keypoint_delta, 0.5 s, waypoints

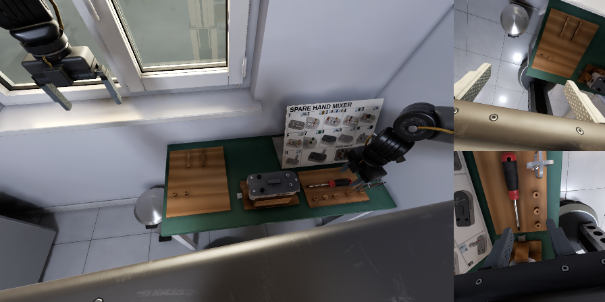R 445 625 297, -1 100 0, 26 0 -97, 50. L -334 321 358, 0 100 0, 98 0 18, 110. Base. Camera 802, 0 84 55, 100 0 0

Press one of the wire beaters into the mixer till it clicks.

R579505493512501502493501499 L500500500 B500500500
